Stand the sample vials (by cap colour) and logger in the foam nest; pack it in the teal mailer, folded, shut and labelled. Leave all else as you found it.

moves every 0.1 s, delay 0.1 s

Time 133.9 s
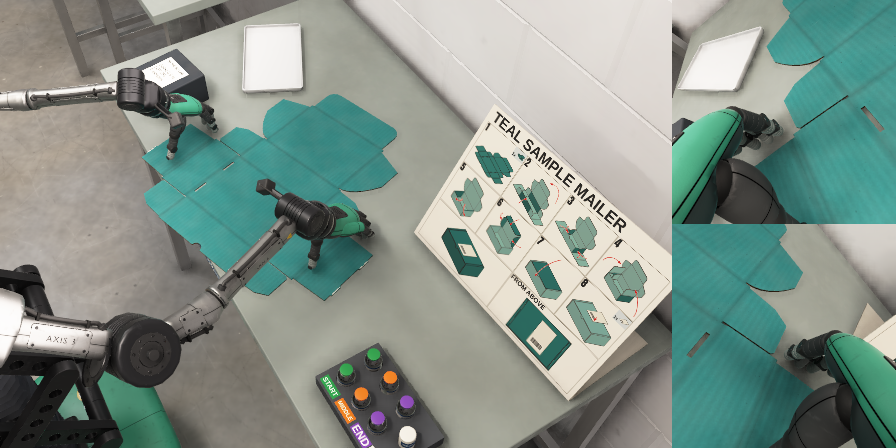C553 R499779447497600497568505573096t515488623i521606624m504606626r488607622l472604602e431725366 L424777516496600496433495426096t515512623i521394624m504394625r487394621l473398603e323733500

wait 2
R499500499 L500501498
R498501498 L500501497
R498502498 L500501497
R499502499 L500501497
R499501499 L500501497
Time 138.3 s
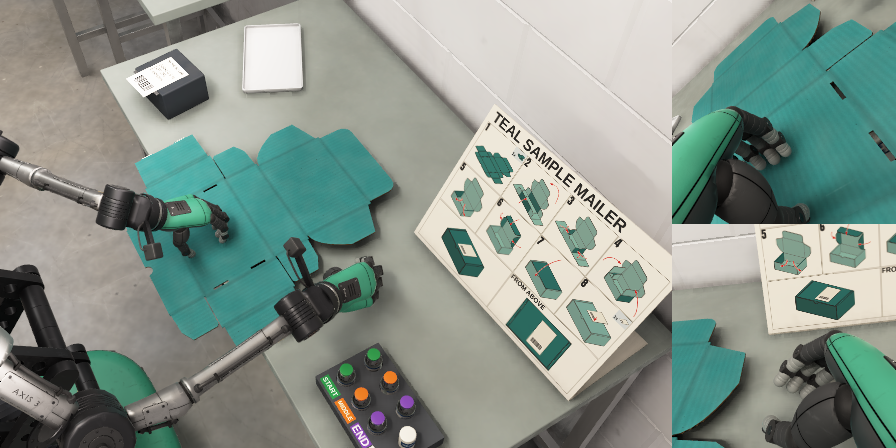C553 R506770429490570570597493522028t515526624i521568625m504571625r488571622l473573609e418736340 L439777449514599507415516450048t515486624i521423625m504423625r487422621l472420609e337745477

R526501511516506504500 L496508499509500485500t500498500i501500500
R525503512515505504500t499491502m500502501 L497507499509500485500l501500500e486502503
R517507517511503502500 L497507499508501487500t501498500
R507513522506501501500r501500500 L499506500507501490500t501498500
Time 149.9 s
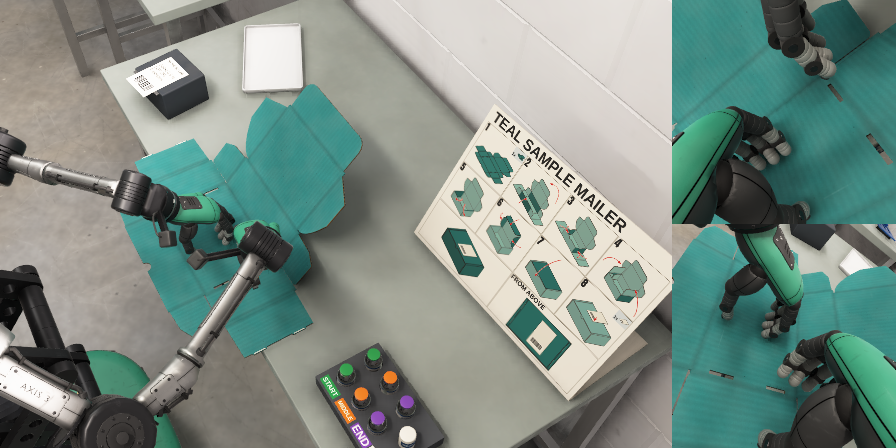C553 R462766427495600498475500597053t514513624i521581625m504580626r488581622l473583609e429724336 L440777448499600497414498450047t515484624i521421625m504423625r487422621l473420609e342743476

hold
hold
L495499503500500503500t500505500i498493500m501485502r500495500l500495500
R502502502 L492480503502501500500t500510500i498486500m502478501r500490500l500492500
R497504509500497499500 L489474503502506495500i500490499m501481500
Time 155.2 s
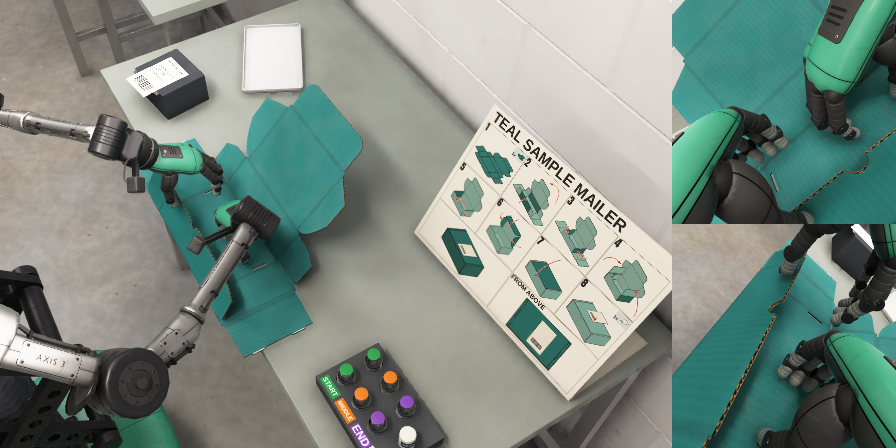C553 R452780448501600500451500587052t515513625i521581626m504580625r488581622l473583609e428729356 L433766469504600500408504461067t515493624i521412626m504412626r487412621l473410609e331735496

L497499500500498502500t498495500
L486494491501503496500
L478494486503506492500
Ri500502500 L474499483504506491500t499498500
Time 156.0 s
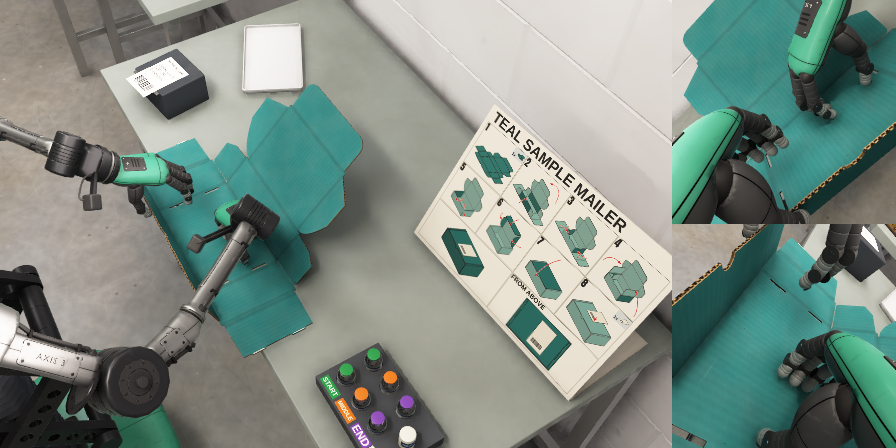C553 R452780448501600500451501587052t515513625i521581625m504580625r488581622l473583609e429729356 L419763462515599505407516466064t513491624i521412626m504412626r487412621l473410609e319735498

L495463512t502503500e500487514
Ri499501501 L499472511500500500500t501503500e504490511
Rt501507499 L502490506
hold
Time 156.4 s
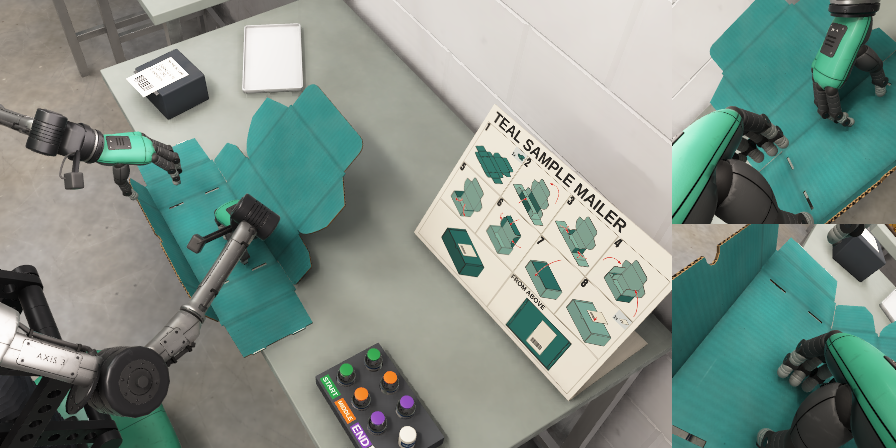C553 R452780448501600500451501587052t515513625i521581625m504580625r488581622l473583609e428729356 L416752464516598506408517466067t515494624i521412626m504412626r487412621l473410609e317731502

Rt501508499
hold
Ri500501501
L503502502
L504503503
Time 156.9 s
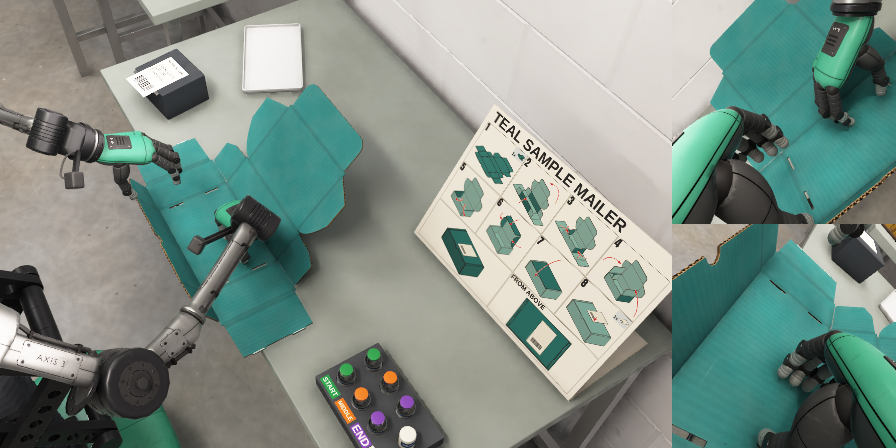C553 R452780448501600501451500587053t515513624i521581625m504580625r488581622l473583609e428729356 L416752465516599506408517466067t515494624i521412626m504412626r487412621l473410609e318731502

hold
Ri500501500
Rt501508500
hold
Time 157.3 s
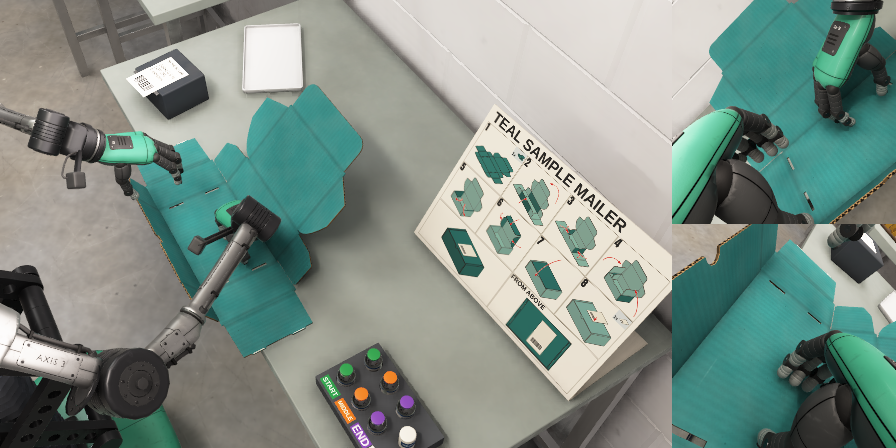C553 R452780448501600501451500587053t515513624i521581625m504580625r488581622l473583609e428729356 L417753465516599506408517466067t515494624i521412626m504412626r487412621l473410609e318731502

L502501505499500500500t500498500i500501500m500502500r500503500l500503500
Rt500509500 L502499523495500500500t500492500i500507500m500508500r500508500l500509500
Rt500509501 L501497545490500498500t500488500i500511500m500512500r500512500l500513500
L500495558487500497500t500489500i500511500m500512500r500512500l500512500
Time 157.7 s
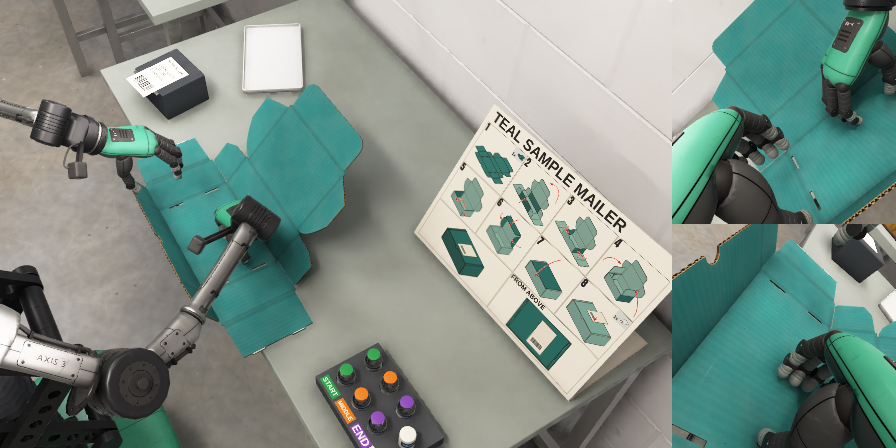C553 R452780448501600500451500587053t515513624i521581625m504581625r488581622l473583609e428729356 L417752471517599501408516465058t515489624i521416626m504417626r487417621l473417609e315729504

L499494560486500497500t500490500i500512500m500511500r500510500l500506500
L501498556486500497500t500497500i500506500m500506500r500505500l500504500
L503503551485500496500t500497500i500505500r500503500
L504509546484499495500t500500499m500501500
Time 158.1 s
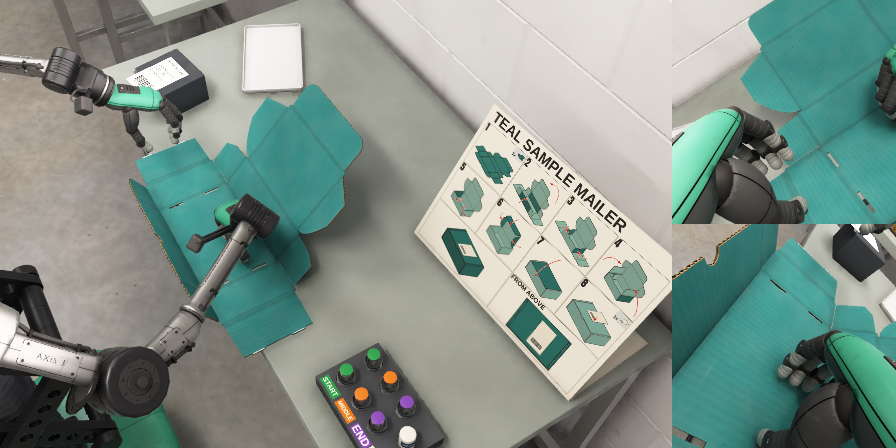C553 R452780448501600500451501587052t515513625i521580625m504581625r488581622l473583609e429729356 L416750494521596481408513463036t515479625i521428626m504429626r487429621l473426609e302714513

Rt500509499 L504515542483499495500t501492499i500506499m500503499
Ri500500501 L506520539482499495500t500499500i500501500m500501500
L509522536482498495500t500499501i500499500
L519525529484496496500
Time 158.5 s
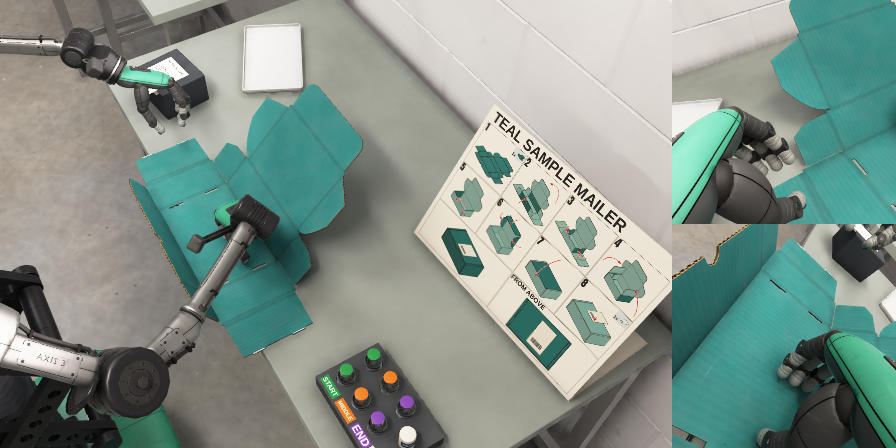C553 R452780448501600500451501587052t515513625i521580625m504581625r488581622l473583609e428729356 L418756510528586458409510459029t515476624i521432625m504431625r487430621l473427609e298708514

L530529521485495498500
L539532513486495499500
L543533507487495500500
L537526495491496500500
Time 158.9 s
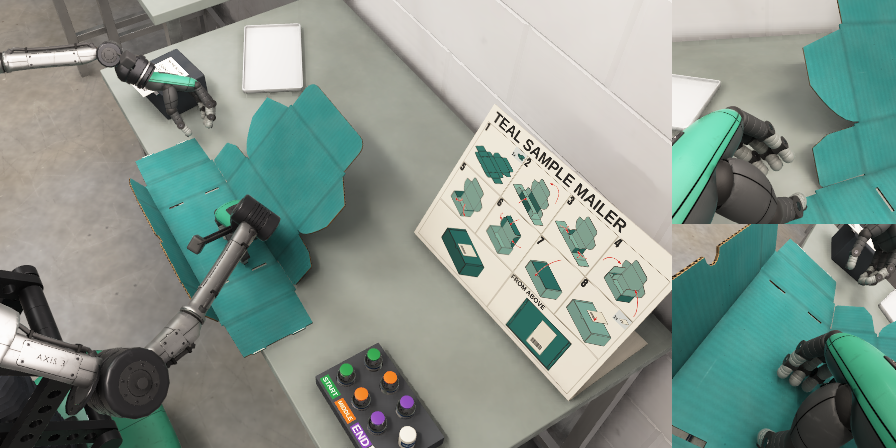C553 R452780448501600500451500587053t515513625i521580626m504581625r488581622l473583609e428729356 L431767517534574442412503452031t515476625i521431625m504431626r487430621l473427609e311721510

L527517485496498500500
L519510479
L515507478
L507502481501499502500
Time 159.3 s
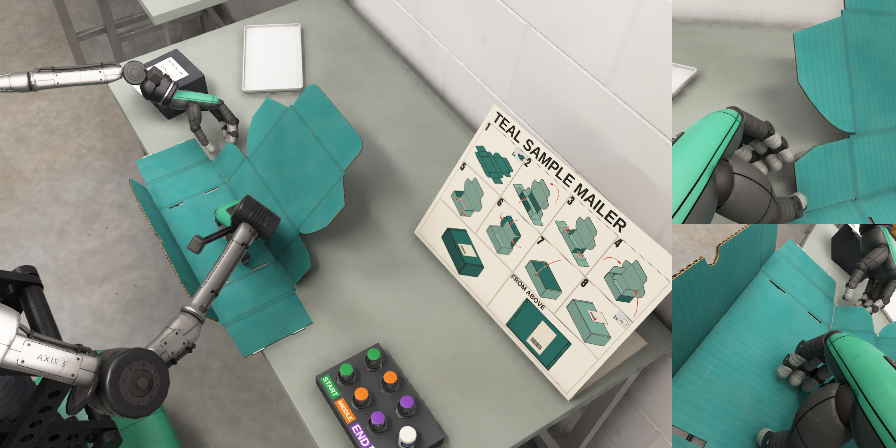C553 R452780448501600500451500587052t515513624i521580626m504581625r488581622l473583609e428729356 L441773510536570438413500450031t515476625i521431625m504431626r487430621l473427609e322727506

Rt500510499i500500499 L498497484502500505500
L489493487506502508500e488486512
L484492487510504510500
L483492486513506509500
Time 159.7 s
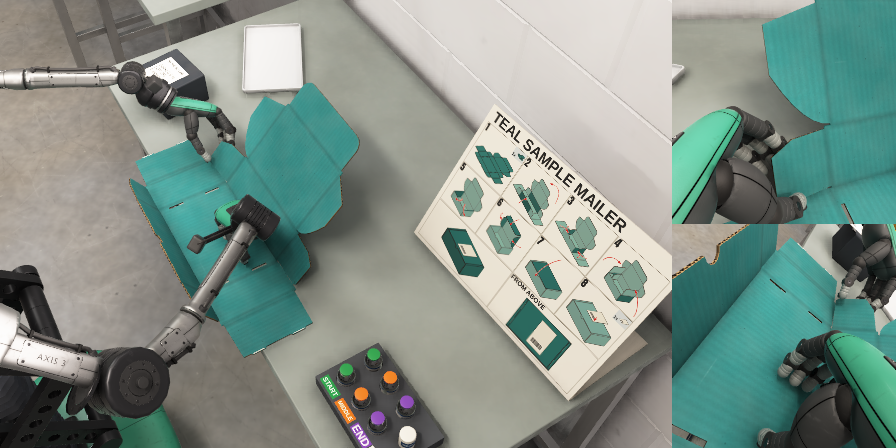C553 R452780448501600500451501587053t515513624i521581625m504581625r488581622l473583609e428729356 L438771503529577443413496451031t515476625i521429626m504431626r487430621l473427609e320725507

Ri500499501 L485494483514507508500
Rm500500501 L489495481515508506500
L494496479515508504500
L500496479515509503500i500503500
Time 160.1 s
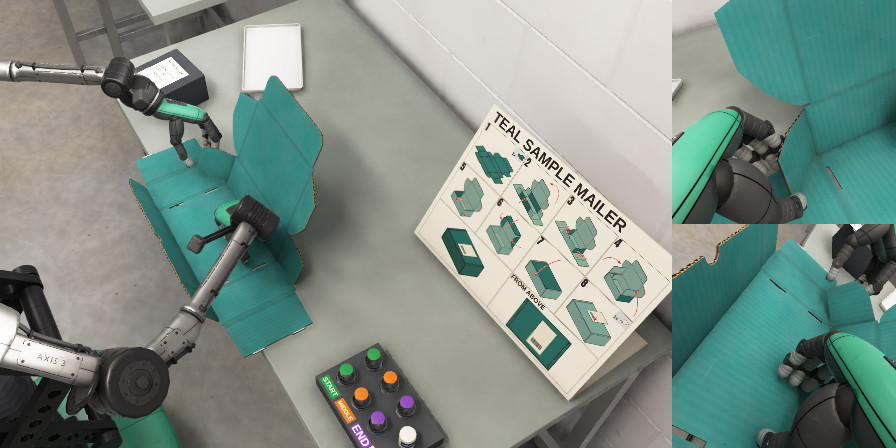C553 R452780448501600500451500587053t515513624i521581625m504580625r488581622l473583609e428729356 L431769496517590460409498459032t515476625i521428626m504431626r487430621l473427609e316721511

L506497479516509502500i500503499
L512499480516510501500i500503499
Ri499499501 L515501481515510501500
Rt500511500 L518503483514510501500
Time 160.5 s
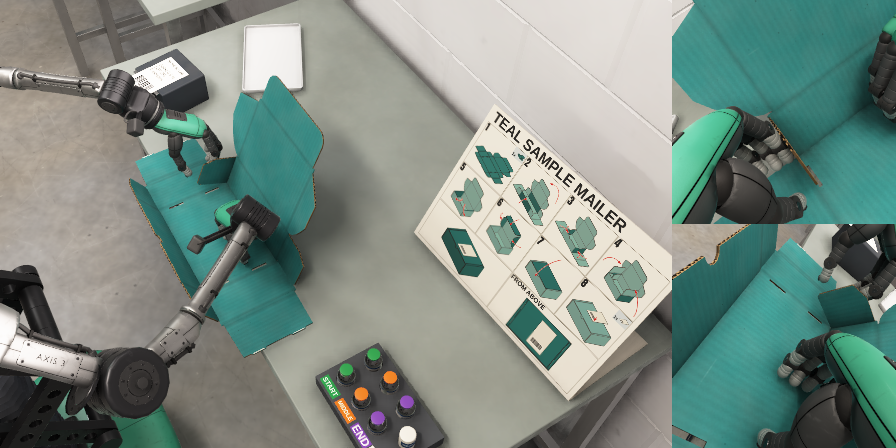C553 R452780448501600500451500587053t515513624i521581625m504580625r488581622l473583609e428729356 L433768488511597480404505471030t515476625i521431625m504431626r487430621l473427609e320722510

L521506485511510500500
L523511489505509500500
L523513494500508500500i501499501
L517510499497505500500i501498501
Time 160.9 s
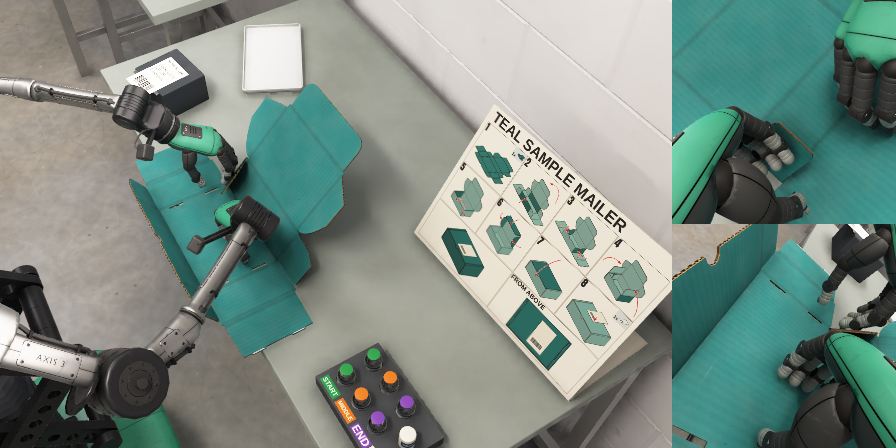C553 R452780448501600500451500587052t515513624i521581626m504580625r488581622l473583609e428729356 L441770482509599491401508486030t515476625i521432625m504431626r487430621l473427609e329725507

L509503502498502499500m500499500
Ri500499501 L498494506501501498500i500498500
L491486509503501497500
L488481512504501495500i499498500
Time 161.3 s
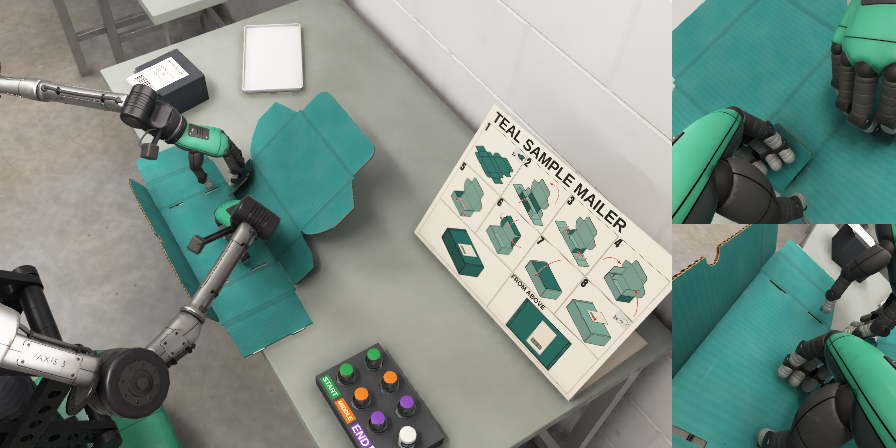C553 R452780448501600500451500587052t515513625i521581626m504580625r488581622l473583609e428729356 L443769483511599491401510489031t515476625i522431625m504430626r487430621l473427609e331725507

L488479514504501493500e477487513
Ri500498500 L488474514501503491500
L488470513498506491500
L493479509498505494500i500501500
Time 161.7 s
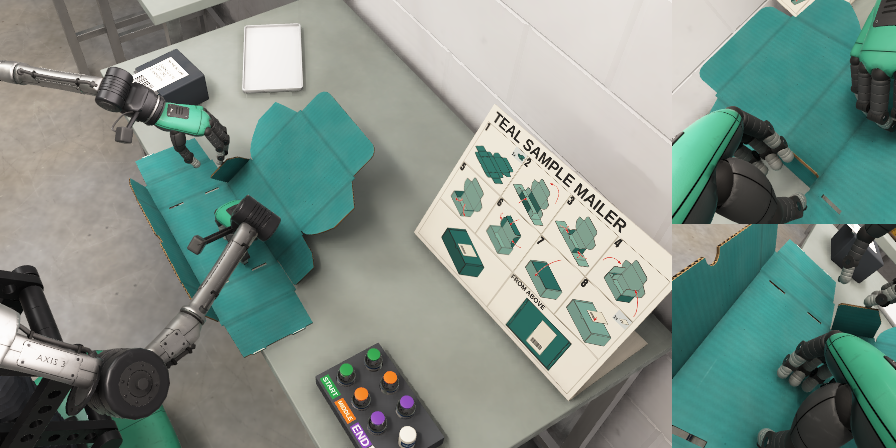C553 R452780448501600501451500587052t515513625i521580626m504580626r488581622l473583609e428729356 L437758488522597494403522493032t515476625i521430625m504430626r487430621l473427609e322719512

Rt500511499 L499493504
Ri500499500
hold
hold
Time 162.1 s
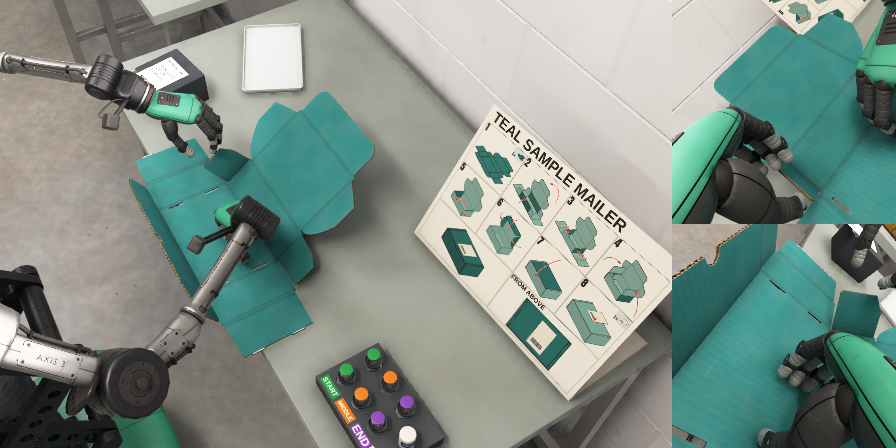C553 R452780448501600500451500587052t515513624i521581626m504580625r488581622l473583609e428729356 L435754489526596492403526496031t515476625i521431625m504430626r487430621l473427609e317716514

Ri500498500
L492501505501500501500t500504500i500496500m500496500r500496500l500496500
L472501510504500502500t500505500i500494500m500495500r500495500l500495500
L456502512505501502500
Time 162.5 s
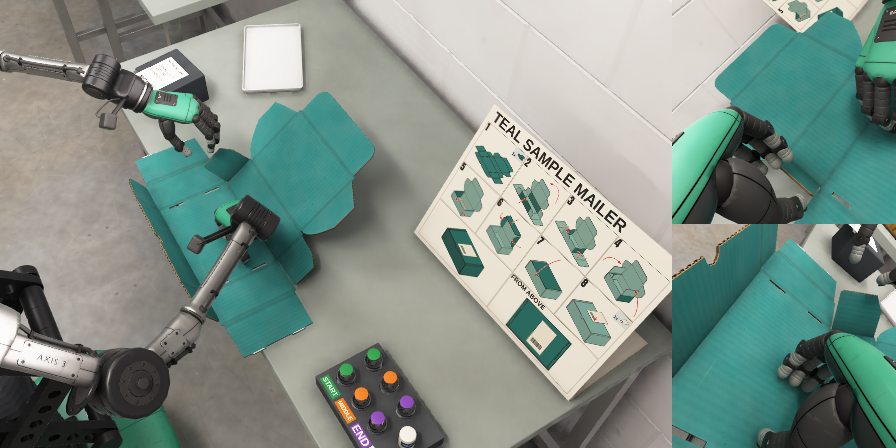C553 R452780448501600500451500587052t515513624i521581625m504580625r488581622l473583609e428729356 L432754490525597493403525496035t515478625i521428625m504428626r487427621l473425609e316715515

Rt500512499 L450505508505501503500
L451509501503501504500
L453513492501501506500
L462519485500501506500
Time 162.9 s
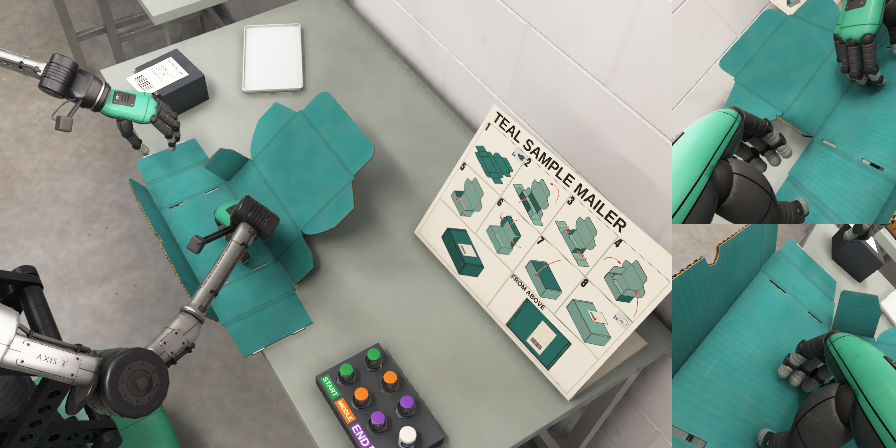C553 R452780448501600500451500587052t515513624i521580625m504580625r488581622l473583609e428729356 L411756493522598500402522499041t515481625i521425625m504425626r487425621l473422609e298702517

L478526479
L493532476499500503500
L503535475
L510531480500502501500
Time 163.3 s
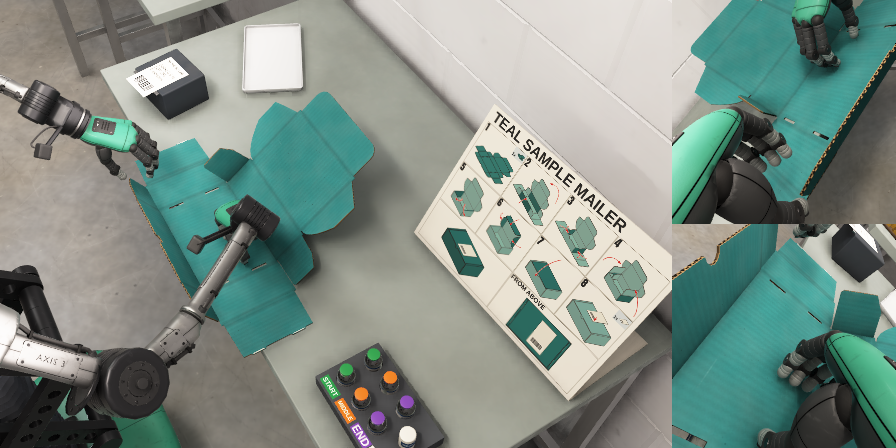C553 R452780448501600500451500587053t515513624i521581625m504580625r488581622l473583609e428729356 L402768483517599500401517499041t515481625i521425625m504425626r487425621l473422609e293700516

L514523490500506500500
Ri500497500 L518513501500510500500
L521503509500514501500
L523495511500516500500
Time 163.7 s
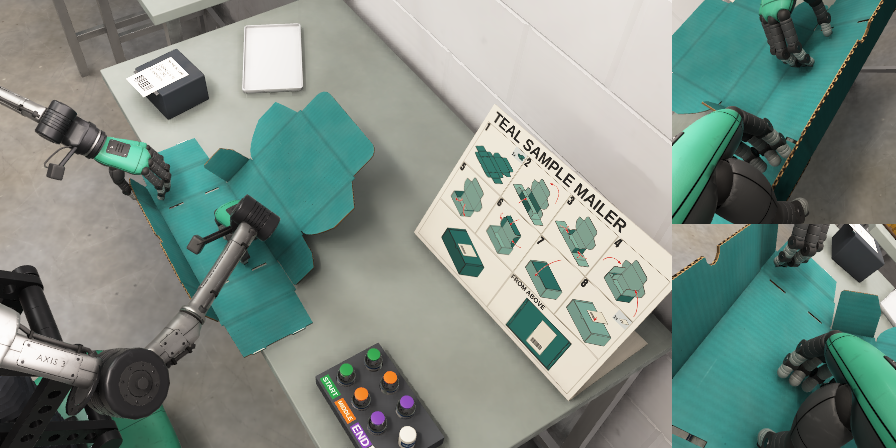C553 R452780448501600500451500587053t515513624i521581625m504580625r488581622l473583609e428729356 L407776479516599498402516510041t515481625i521425625m504425626r487425621l473422609e298711513

L525491509499517500500
Rt500513499 L526491504499516500500t499500499
L527491498500515500500
L526492491500513500500e527503502
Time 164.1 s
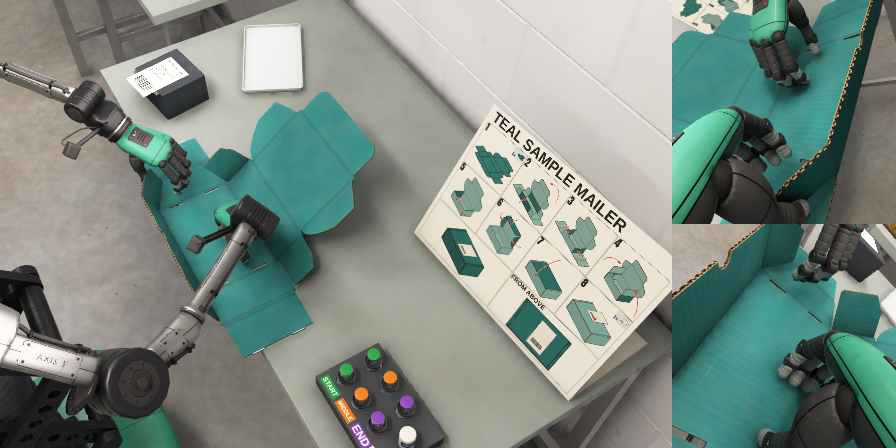C553 R452780448501600500451500587053t515513624i521581625m504580625r488581622l473583609e428729356 L417772481515599494407517533043t516483625i521425625m504425626r487425621l473422609e308709517

Ri500497501 L525494486500509500500
L522497482500506500500t499497500
L517501477499505500500
L513503475499504500500t500496500
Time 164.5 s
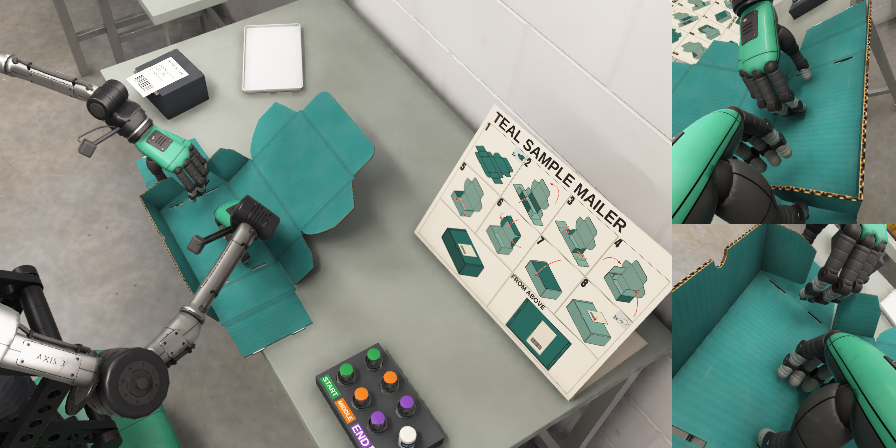C553 R452780448501600501451500587052t515513624i521580626m504580625r488581622l473583609e428729356 L426769474515599492412517545044t514483624i521425625m504425626r487425621l473422609e318712516

L507506474500504501500
L502508475500504500500t501497500
L496509476500503500500
Rt500513499i500497500 L496507484t502498500
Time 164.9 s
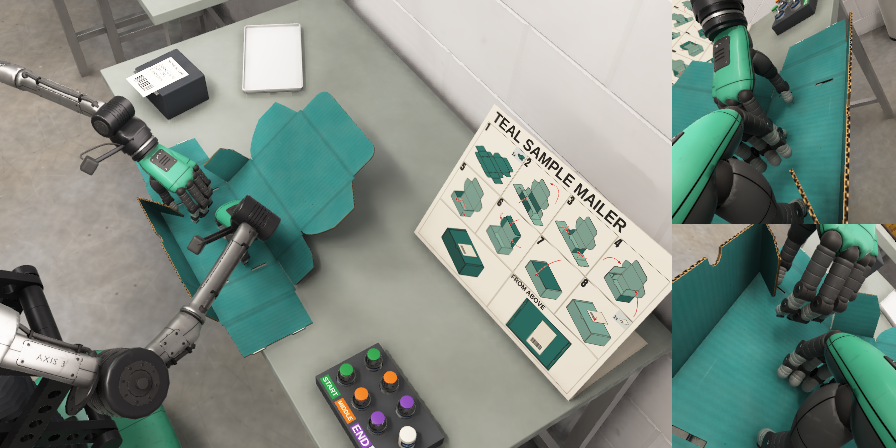C553 R452780448501600501451500587052t515513624i521580626m504580625r488581622l473583609e428729356 L427771462514599491415517551041t514481624i521425625m504425626r487425621l473422609e324716514

L502502500
L507497515499498500500
Rt500514499 L507494525499497500500t502500500
L503493528500496501500t501501500
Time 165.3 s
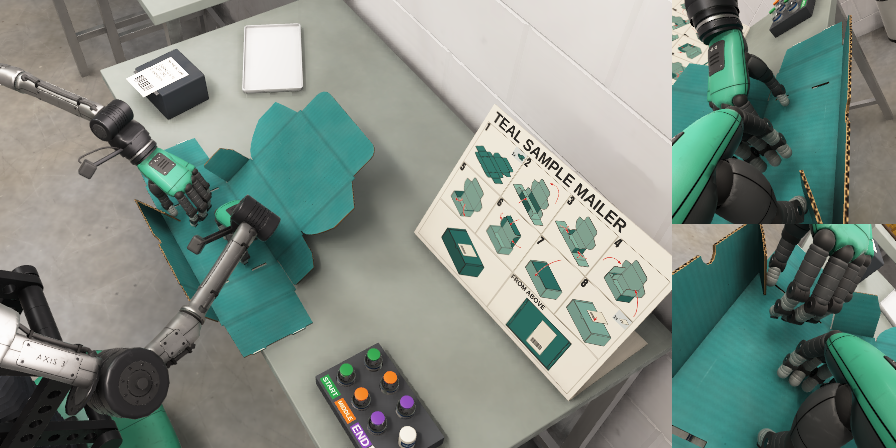C553 R452780448501600500451500587052t515513624i521581625m504580625r488581622l473583609e428729356 L427771463514599491415517550039t515479624i521425625m504425626r487425621l473422609e324717513

L498491527500496500500
L492485520500497500500t500502500
L488476509500498500500
L487467500t499501500
